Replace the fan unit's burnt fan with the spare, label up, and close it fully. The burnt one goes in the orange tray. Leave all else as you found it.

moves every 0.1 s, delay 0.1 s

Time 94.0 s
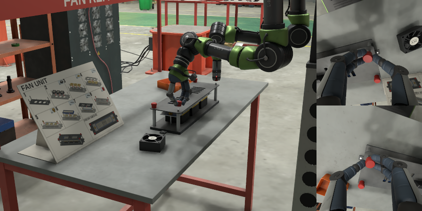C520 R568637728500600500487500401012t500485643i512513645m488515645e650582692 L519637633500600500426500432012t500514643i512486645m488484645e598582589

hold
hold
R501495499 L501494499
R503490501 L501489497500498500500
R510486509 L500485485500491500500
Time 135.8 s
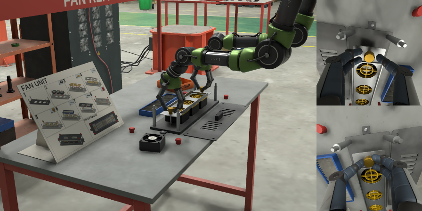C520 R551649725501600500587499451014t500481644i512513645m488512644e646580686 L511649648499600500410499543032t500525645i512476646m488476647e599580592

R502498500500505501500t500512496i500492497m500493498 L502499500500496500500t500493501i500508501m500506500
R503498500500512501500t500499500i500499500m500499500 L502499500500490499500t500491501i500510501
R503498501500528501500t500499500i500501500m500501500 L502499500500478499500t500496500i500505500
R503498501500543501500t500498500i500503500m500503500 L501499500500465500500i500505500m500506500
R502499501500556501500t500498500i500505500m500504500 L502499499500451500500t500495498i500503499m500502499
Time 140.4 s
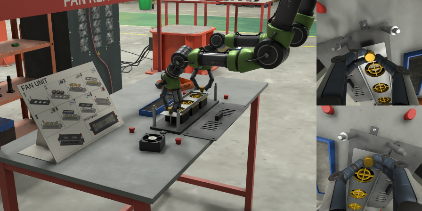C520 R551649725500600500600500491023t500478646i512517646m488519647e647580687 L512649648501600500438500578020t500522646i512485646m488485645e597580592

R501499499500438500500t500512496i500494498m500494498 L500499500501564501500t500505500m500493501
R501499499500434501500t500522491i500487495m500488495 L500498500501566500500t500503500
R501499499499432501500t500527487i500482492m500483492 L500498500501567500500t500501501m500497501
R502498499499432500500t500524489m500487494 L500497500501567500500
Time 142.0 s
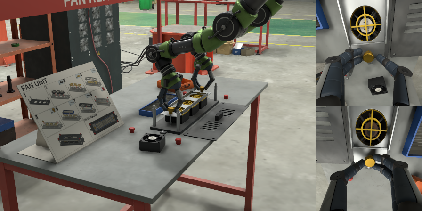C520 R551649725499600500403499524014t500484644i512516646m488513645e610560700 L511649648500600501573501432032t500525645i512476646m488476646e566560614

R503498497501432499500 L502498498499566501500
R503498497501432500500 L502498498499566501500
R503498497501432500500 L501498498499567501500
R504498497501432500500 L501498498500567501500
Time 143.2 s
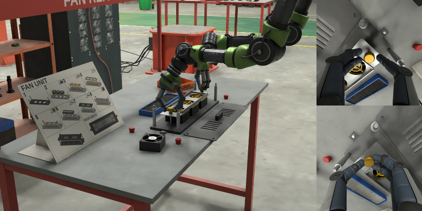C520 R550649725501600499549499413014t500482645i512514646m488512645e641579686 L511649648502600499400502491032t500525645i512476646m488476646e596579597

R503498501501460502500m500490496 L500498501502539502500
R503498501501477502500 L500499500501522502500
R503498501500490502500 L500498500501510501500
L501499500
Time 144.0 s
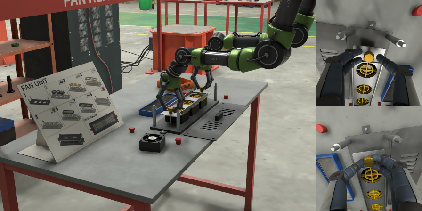C520 R551649724500600500587500451014t500481645i512514646m488512645e647580686 L511649648500600500410500543032t500525645i512476646m488476646e598580592

R503498501500512500500t500499500i500501500m500501500 L502499500500490500500t500494498i500504499m500505499
R503498501500527500500t500498500i500502500m500502500 L502499500500478500500t500498500i500502500m500502500
R503498502500542500500t500498500i500504500m500504500 L502499500500464500500t500501500i500504500m500504500
R502499501500555501500t500498500i500505500m500504500 L502499499500450500500t500502501i500503501
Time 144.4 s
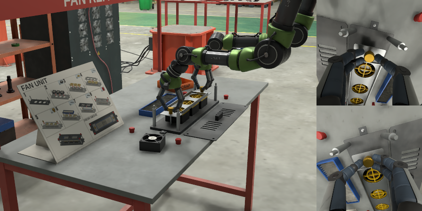C520 R551649724501600500577499437020t500477646i512515646m488513645e646580685 L511649648500600500404500529023t500521645i512480646m488481646e598580593

R501499501500563501500t500496500i500508501m500510501 L501499499500441500500
R500498501501566501500t500496500m500510502 L500499499500435500500t500496499i500501500
R499498500501567501500m500507502 L499498500499433501500t500485495i500508497m500508497
R499498500501567500500t500500499m500503501 L500498499499432501500t500476489i500515493m500515493
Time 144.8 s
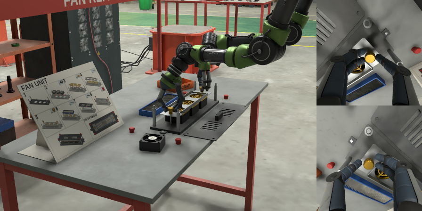C520 R552649725500600499518499402032t500473646i512523647m488523646e639578686 L512649648501600501407501464021t500522645i512483646m488484646e594579598

R500498500501567500500t500501500 L501498499499432500500t500476488i500517492m500519491
R501498500501567499500i500501500 L502498499500433500500t500477489i500516493m500521491
R502498499500567499500 L502497499499433500500t500478490i500515494
R502498499500566499500 L502497499499433500500
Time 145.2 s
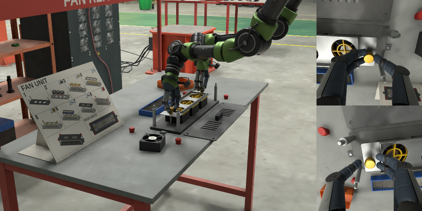C520 R551649725499600500445500417033t500474646i512524647m488524647e626573688 L511649648500600501459501409014t500517644i512487644m488485646e585573608

R502498499499566500500 L501497499499432499500t500483493i500511496m500517493
R501498499499566500500 L502497499500432499500t500486495i500509497m500516494
R502498499499567500500 L502497498500433499500t500483494i500511496m500518493
R501498498499567499500 L502497498500433499500t500480492i500513495m500519492
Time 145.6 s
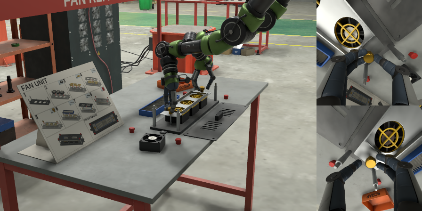C520 R552649725499600501402499478033t500474646i512524647m488524647e614565694 L512649648499600501534501406015t500518644i512487645m488484646e573564614

R502498498499567499500 L502497498500433499500t500478490i500516494m500522491
R501497498499567500500 L502498498500432499500i500516493m500522490
R502497498499567501500 L502498498500432499500
R502498498499567501500 L502498498501432499500t500479490
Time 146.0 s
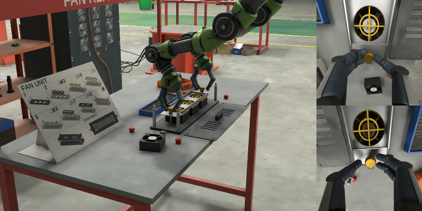C520 R551649725500600501415499552033t500474646i512524647m488524647e610560701 L512649649499600500590501456014t500517644i512487645m488484646e565560614

R502498499499566501500 L502498498501432500500
R501498498499566501500 L502498498501432500500
R501498498499567501500 L502498498501432500500
R501499498499567501500 L502498498502432499500
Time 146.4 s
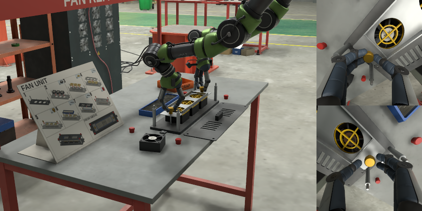C520 R551649725500600501474499596033t500474646i512524647m488524647e619566703 L511649649499600499595501531014t500517644i512487645m488484646e568565606

R501499499499567501500 L503498498502431500500
R501499499500567501500 L503498498502431500500
R501498499500567501500 L503498498501431500500
R501498499500567501500 L503498498501432500500
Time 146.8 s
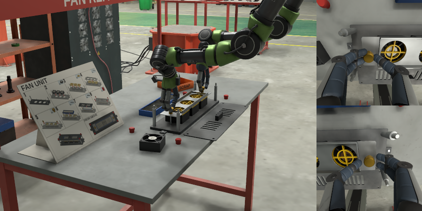C520 R551649725501600500548499588033t500474646i512524647m488524647e632574698 L511649649500600499546501589014t500517644i512487645m488485646e579573598

R501498499500566501500 L503498498501432501500
R501499499501566501500 L503498498501432501500
R501499500501565501500 L503498499501433502500
R501499500501558502500 L503498499502441502500
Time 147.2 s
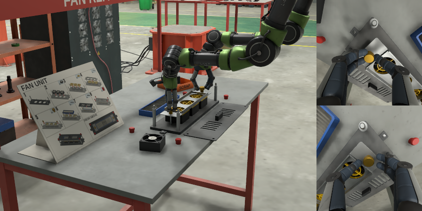C520 R551649724502600499595498530033t500474646i512524647m488524647e643579691 L511649648501600499470502595014t500518644i512488645m488486646e591578593

R500498500502548502500 L503497500502451502500
R500498500502531502500 L503497500501469502500
hold
hold
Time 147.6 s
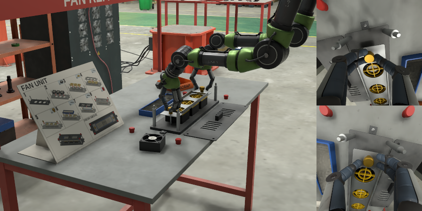C520 R551649724500600500598500479033t500474646i512524647m488524647e647580687 L511649648501600500427501568014t500518644i512488645m488486646e597580592

hold
hold
hold
R502499500500496500500t500509500i500495500m500494500 L503497501500505501500t500488496i500507497m500511496
R502499500500490500500t500510500 L503498501500512501500t500499500i500501500m500501500
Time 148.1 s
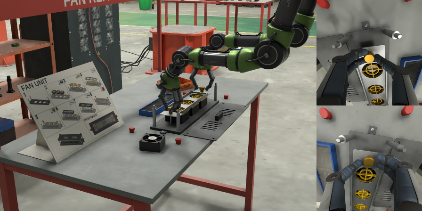C520 R551649725500600500597500477033t500474646i512524647m488524647e648581686 L511649648500600500425500566014t500518644i512488645m488486646e597580592

R502499500500478500500t500505500i500495500m500494500 L503498501500527501500t500501500i500499500m500498500
R502500500500464500500t500500499i500495500m500494500 L503498501500542500500t500502500i500497500m500497500
R502500499500450499500t500499499i500495500 L503498501501555500500t500503500i500496500m500496500
R501499499500441500500t500506498i500498499m500498499 L502498500501562500500t500504499i500492500m500493500
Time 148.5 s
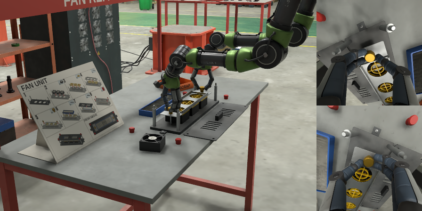C520 R551649725500600501600500504023t500478646i512518647m488517647e647580688 L512649648501600499450501586021t500522645i512485645m488484646e596580592

R501499498499435500500t500515495i500493497m500493497 L500498501502566501500t500505500i500490501m500493501
R500499499499433501500t500525491i500487495m500487494 L499499500501567500500
R501499499499432500500t500529486i500483492m500483492 L500498500501567500500t500500501i500496501
R502498499499432500500t500526487i500482492 L501498500501567500500
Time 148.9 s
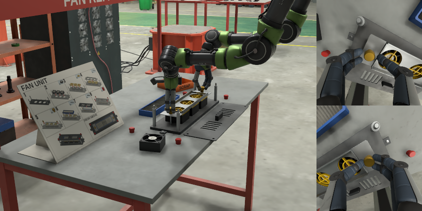C520 R551649724500600501572499570015t500482645i512516646m488512645e640577693 L512649648500600499522501598033t500527645i512476646m488477647e587577594

R502498500499432500500t500524488 L502498500501566499500m500499500
R502498500499432500500t500523489m500486494 L502498500500566499500
R502498500499433499500i500481492 L501498500500566499500
R502498499500433499500 L501498499499567500500
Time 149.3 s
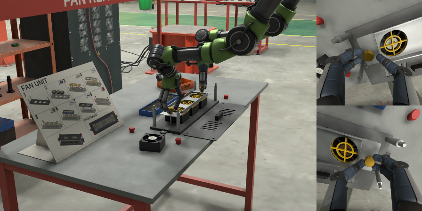C520 R551649724499600501502499600014t500483644i512516646m488512645e627571700 L512649648499600500583501555032t500525646i512476646m488476647e574570600

R502498499500433499500 L501498499499567500500
R502498499500432499500 L502498498499567500500
R502497499500432499500 L502498498499566499500
R503497498500432498500 L502498498499566499500
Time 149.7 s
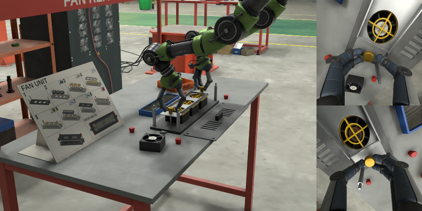C520 R551649725498600500432499573014t500483644i512516646m488512645e615563703 L512649648499600501598501482032t500525646i512476647m488476647e566562609

R503498498501432498500 L502498499499567500500
R503498498501432499500 L501498498499567501500
R503498498501432499500 L501498498499567501500
R503498497501432499500 L501498498499567501500
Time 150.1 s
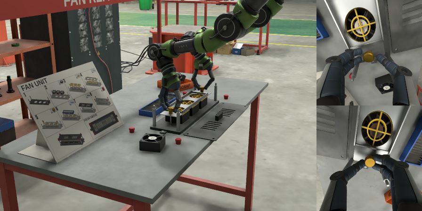C520 R551649725499600499400499505014t500484644i512517646m488513645e611561699 L511649648500600501559501419032t500525646i512476647m488476647e567561615

R503498497502432499500 L502499498499567501500
R503498497502432499500 L502499498499567501500
R503498497502431500500 L501499498500567501500
R504498497502431500500 L501498498500567501500
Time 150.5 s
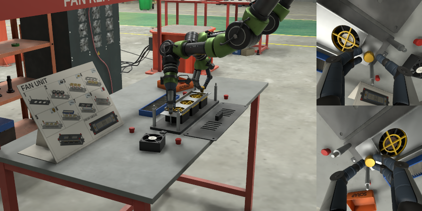C520 R551649725499600499425499434014t500484644i512517646m488513645e617567692 L511649648500600501486501401032t500525646i512476647m488476647e577568612

R504498497502431500500t500522490m500484493 L501498498500566501500
R504498497502432500500 L501498499500566501500
R504498498502432500500 L501499499500566501500
R504498498502432500500 L502499499500567501500
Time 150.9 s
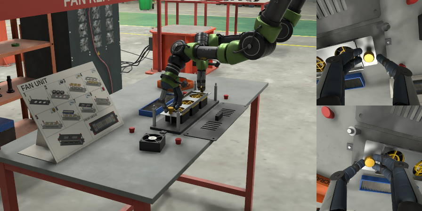C520 R550649725500600499493499400014t500483645i512516646m488512645e631575687 L511649648501600500422501438032t500525646i512476647m488476647e588575604

R505498498501432500500t500522490m500486494 L502499499501567501500
R505498498501433501500 L501498500501565502500
R504498499501441502500t500522490i500484493m500488495 L500498500502558502500
R504498500501451502500 L500498500502547502500
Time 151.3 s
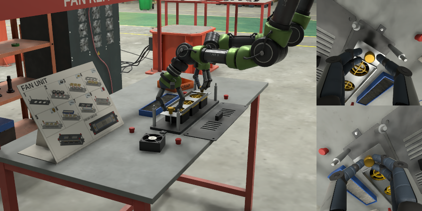C520 R550649724501600499564498423014t500482645i512515645m488511645e642579686 L511649648501600499400501509032t500525646i512476647m488476647e596579596

R503498501501469502500m500489495 L500498500502531501500
R503498501501484501500
L501499500
hold
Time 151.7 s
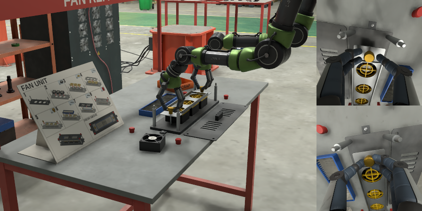C520 R550649724500600500587500450014t500482645i512515645m488511645e646580686 L511648648500600500409500543032t500525646i512476647m488476647e598580592

hold
hold
hold
Rt500521491i500485494
L503498500
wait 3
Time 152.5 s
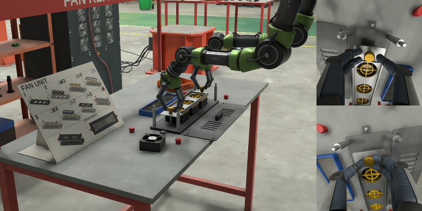C520 R550649724500600500587500451014t500482645i512515645m488512645e647580686 L511648648500600500410500543032t500525646i512476647m488476647e599580592

R504498501500505501500t500516494i500489496m500492497 L502499500500496500500t500495500i500504500m500505500
R504498501500512501500t500506498i500496499m500497499 L502499500500490500500i500510500m500506500
R504498501500527500500t500499500i500501500m500501500 L502499500500478500500t500495500i500505500
R504499501500542500500t500498500i500502500m500502500 L502499500500465500500t500499500i500505500m500506500
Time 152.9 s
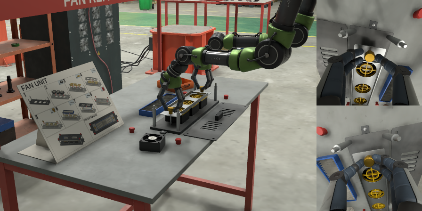C520 R551649724500600500583500445016t500481645i512515646m488512645e647580686 L511648648500600501407500537024t500522646i512481647m488480647e599580592

R504499501500555500500t500498500i500504500m500504500 L502499499499451500500t500497499m500502499
R503499501501563500500t500498499i500505500m500504500 L501499499499441500500t500488496i500507498m500507498
R501498501501566500500t500496499i500506500m500510500 L501499499499435501500t500479491i500514494m500513494
R499498501502567500500i500505501m500511501 L501499499500433501500t500472487i500518492m500517492
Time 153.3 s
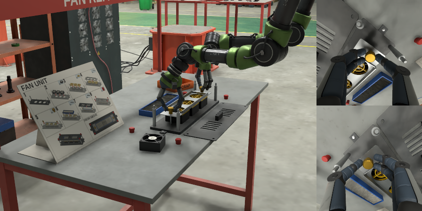C520 R552649725500600499536499407024t500476645i512519646m488516645e642579685 L512649648501600500401501483019t500521646i512486646m488485646e596579596

R499498501502567500500t500498500i500504501m500508501 L502498499500432501500i500514493
R501498500501567500500m500503501 L502498499499432500500i500515494m500516494
R502497500500567500500i500502500 L503498499499432499500m500517493
R502497500500567499500 L503497498499432499500
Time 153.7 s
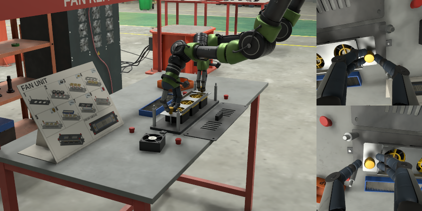C520 R552649725499600500462499408033t500474645i512523647m488525646e629574687 L511649648500600501442501419015t500518644i512487645m488486645e588575605

R501498500500566499500 L503498498499432499500
R501498499500566499500 L503498498499433499500
R502498499500566499500 L503498498499433499500
R502497499499567499500 L504497498500433499500
